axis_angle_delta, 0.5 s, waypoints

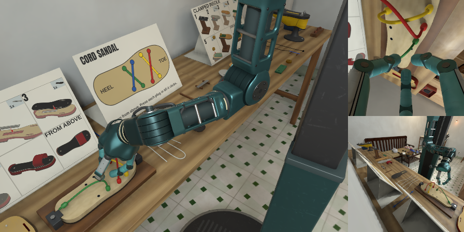R 326 267 125, 36 26 -89, -89 40 -24, 20, tips 0 -19 153, 16 9 152, -16 9 152. Base. Camera -73 564 669, 42 -67 -62, -85 -52 -1

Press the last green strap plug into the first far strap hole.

position: 3.5 5.1 0.3; rotation: -0.10 -0.31 0.95 32.9; thumb: 0.0 0.0 0.0; index: 0.0 0.0 0.0; middle: 0.0 0.0 0.0
base: 0.0 0.0 0.0
